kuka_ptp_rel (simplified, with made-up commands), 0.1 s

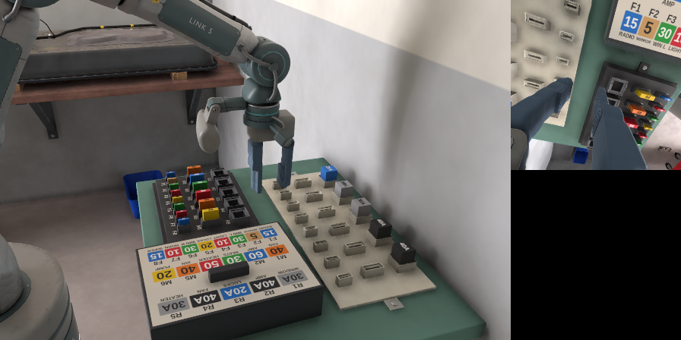R joints -15 23 98 0 60 -85, 545 140 894, -2 0 -100, -98 -18 2, 39. Torso joints 20. Base. Camera 449 -644 1336, 10 88 -46, 99 -11 0

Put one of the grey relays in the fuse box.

PTP_REL {A1 -0.14, A2 3.21, A3 -5.22, A4 -0.01, A5 2.00, A6 0.16}
